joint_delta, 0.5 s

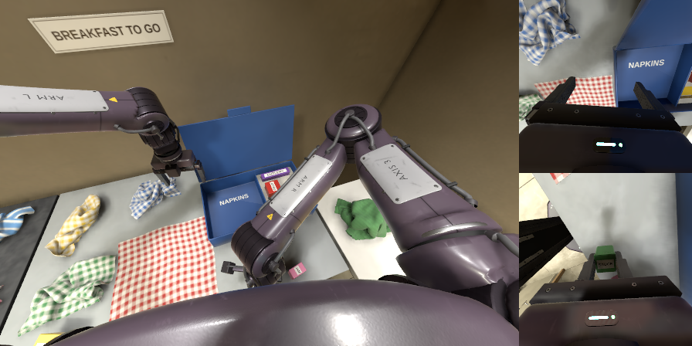R joints 88 5 -118 131 -69 -20 131, 196 -30 62, 0 0 -100, 99 -15 0, 34. L joints 121 31 -134 99 -59 22 153, 509 194 183, 0 0 -100, 0 -100 0, 110. Torso joints 766. Base. Head -8 52. Camera 130 -9 670, 61 -9 -79, -14 -99 0

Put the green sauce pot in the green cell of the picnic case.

R594637534540502594355495 B500500500
